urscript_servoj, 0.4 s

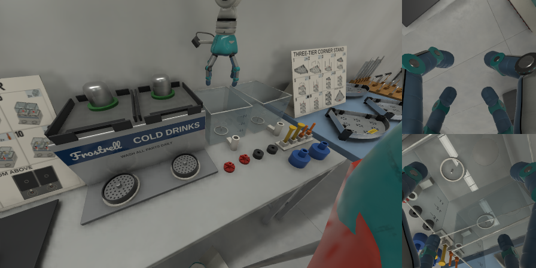R joints 78 73 -92 90 98 -69 120, 485 -412 950, 0 0 -100, 1 -100 0, 105, tips 0 -59 123, 59 0 123, 0 59 123, -59 0 123. L joints 93 105 -121 135 -99 57 -45, 272 428 943, 1 0 -100, 0 -100 0, 45, tips 0 30 123, 29 0 123, 0 -29 123, -29 0 123. Torso joints 500. Base. Head -38 40. Camera 143 -53 1104, 60 -47 -64, -62 -79 0
servoj([1.3646, 1.2795, -1.5970, 1.5651, 1.7100, -1.2031, 2.0905]) # right
rq_move(43) # right
set_thumb([0.000, -0.059, 0.123]) # right
set_index([0.059, 0.000, 0.123]) # right
set_middle([0.000, 0.059, 0.123]) # right
set_ring([-0.059, 0.000, 0.123]) # right
servoj([1.6150, 1.8372, -2.1081, 2.3562, -1.7278, 0.9922, -0.7785]) # left
rq_move(164) # left
set_thumb([0.000, 0.030, 0.123]) # left
set_index([0.029, 0.000, 0.123]) # left
set_middle([0.000, -0.029, 0.123]) # left
set_ring([-0.029, 0.000, 0.123]) # left
set_torso([0.500])
set_base([0.000, 0.000, 0.0000])
set_head([-0.6647, 0.6968])

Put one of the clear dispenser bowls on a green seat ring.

servoj([1.3375, 1.2628, -1.6022, 1.5519, 1.6968, -1.1750, 2.3554]) # right
rq_move(42) # right
set_thumb([0.000, -0.060, 0.123]) # right
set_middle([0.000, 0.060, 0.123]) # right
rq_move(162) # left
set_index([0.030, 0.000, 0.123]) # left
set_middle([0.000, -0.030, 0.123]) # left
set_ring([-0.030, 0.000, 0.123]) # left
set_base([0.000, 0.000, 0.0001])
